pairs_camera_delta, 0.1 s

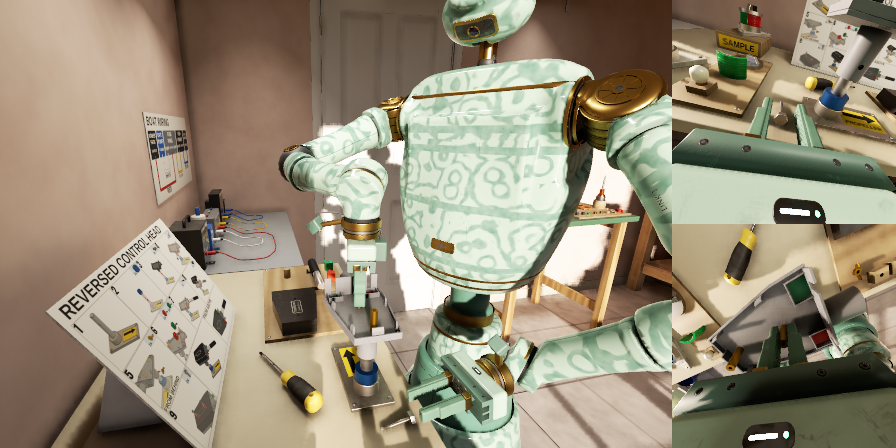R 43 136 610, 0 96 27, 4 -27 96, 11. L 137 291 534, -95 21 -22, -28 -27 92, 32. Base. Camera 455, -1 -96 -28

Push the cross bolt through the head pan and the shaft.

R: position x=+0 y=-1 z=+0 rotation rx=-0.1 ry=-0.2 rz=-0.1 grip=-11 | L: position x=-1 y=+16 z=+5 | base forward=+0 left=+0 turn_left=+0.0
